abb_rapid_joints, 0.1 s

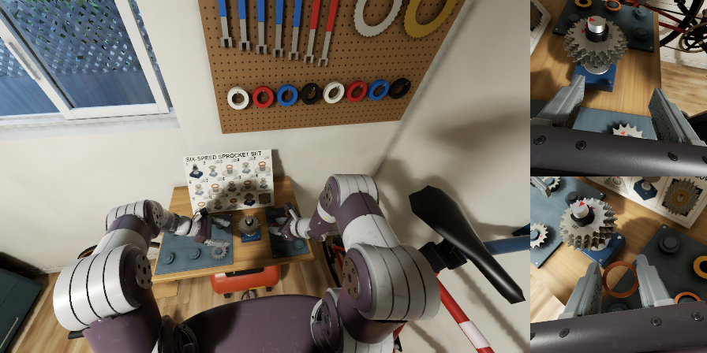R joints 9 9 74 88 120 43 9, 438 -117 119, 53 51 -68, 70 -71 1, 43. L joints 12 34 67 54 -117 -64 -153, 441 89 105, 0 -82 -58, -100 0 -1, 80. Torso joints 858. Base. Camera 24 -11 848, 69 -10 -71, -15 -99 0
T_ROB_R: MoveAbsJ [9.4,9.1,74.3,88.1,119.6,42.8,9.3], vmax, fine, tool0;
T_ROB_R: g_MoveTo 42.5;
T_ROB_L: MoveAbsJ [12.3,33.6,66.5,54.3,-116.7,-63.6,-152.6], vmax, fine, tool0;
T_ROB_L: g_MoveTo 79.7;
Set_torso [857.9];
Set_base [0.0,0.0,0.0];

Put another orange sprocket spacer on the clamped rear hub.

T_ROB_R: MoveAbsJ [0.1,7.3,72.0,87.8,125.2,39.5,13.7], vmax, fine, tool0;
T_ROB_R: g_MoveTo 36.4;
T_ROB_L: MoveAbsJ [13.6,44.9,58.3,46.3,-130.5,-71.8,-152.5], vmax, fine, tool0;
Set_base [-0.1,0.0,0.0];
